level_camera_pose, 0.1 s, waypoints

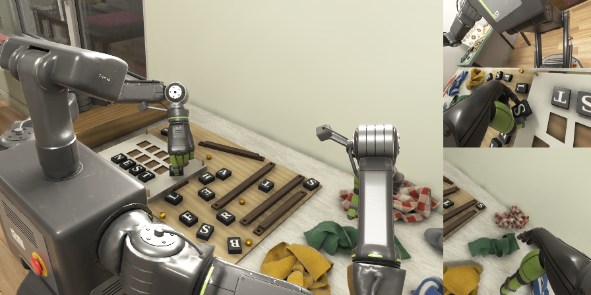R 333 505 628, 0 100 0, 66 0 75, 96, tips 15 -12 123, 21 106 124, 4 106 125, -13 107 122, -28 104 102. L -103 651 936, 4 100 7, -13 -6 99, 16, tips 15 -25 124, 16 -68 125, 7 -44 64, -10 -41 57, -22 -41 52. Base. Camera 724, 3 52 85, 100 -5 0
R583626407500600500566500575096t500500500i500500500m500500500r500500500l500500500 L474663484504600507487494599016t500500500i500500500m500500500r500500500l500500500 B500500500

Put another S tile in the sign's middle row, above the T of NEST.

L468663490503599513458490590002t501487497i501512497r499497498
